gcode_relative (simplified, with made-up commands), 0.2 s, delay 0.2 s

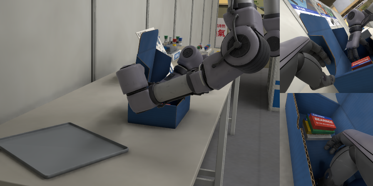R 301 -55 836, 0 1 -100, 52 85 1, 77, tips 16 -1 124, 25 91 125, 5 89 124, -15 93 122, -38 92 108. L 312 172 953, 28 -58 -76, -39 66 -65, 27, tips 15 -25 124, 22 -66 124, 5 -69 125, -13 -70 122, -33 -70 109. Base. Camera -268 1232 1242, 46 -85 -24, -88 -48 3

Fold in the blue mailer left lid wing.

T1 G91 G1 X0.0 Y0.0 Z0.0 A0.0 B0.0 C0.0 S61.4
T2 G91 G1 X-4.4 Y-34.2 Z0.3 A-3.7 B-2.1 C4.1 S32.0
T2 M100 (index) -0.9 -1.3 0.7
